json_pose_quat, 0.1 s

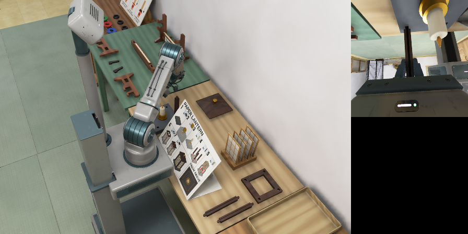R 273 383 146, -80 -3 -60, 4 -100 0, 19. Base. Camera -248 -878 1498, 32 59 -74, 89 -46 2
{"arm": {"position": [0.273, 0.383, 0.146], "rotation": [0.007, 0.894, 0.017, -0.448], "gripper": 0.019}, "base": [0.000, 0.000, 0.000]}

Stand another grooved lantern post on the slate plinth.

{"arm": {"position": [0.273, 0.383, 0.141], "gripper": 0.000}, "base": [0.000, 0.000, -0.001]}
